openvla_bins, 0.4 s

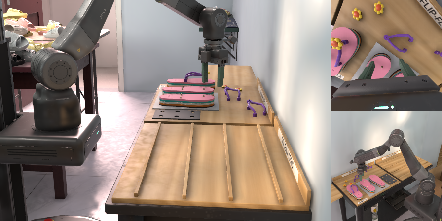R 170 -107 1640, 0 96 29, 60 23 -77, 70. Base. Camera 459, -1 -96 -30

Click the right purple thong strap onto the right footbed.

159 132 123 127 21 96 162 128 128 128
